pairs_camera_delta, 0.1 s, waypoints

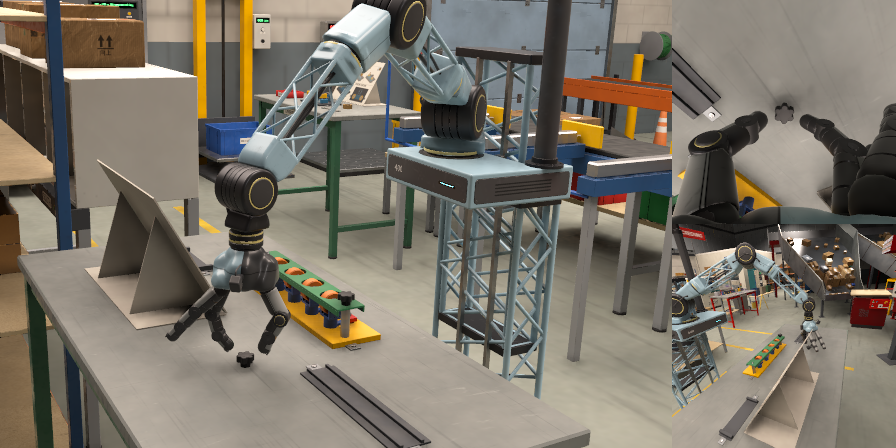R -162 208 1499, -3 97 25, -99 -6 13, 44, tips 0 -35 176, 30 125 157, 0 32 178, -30 125 157. Base. Camera 645, 3 -97 -26

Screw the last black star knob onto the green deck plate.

position x=-2 y=+15 z=+5 rotation rx=-0.1 ry=+0.0 rz=+0.0 grip=-5 thumb thumb_x=+0 thumb_y=+3 thumb_z=+0 index index_x=+0 index_y=+0 index_z=+0 middle middle_x=+0 middle_y=-4 middle_z=+0 ring ring_x=+0 ring_y=+0 ring_z=+0 | base forward=+0 left=+0 turn_left=+0.0
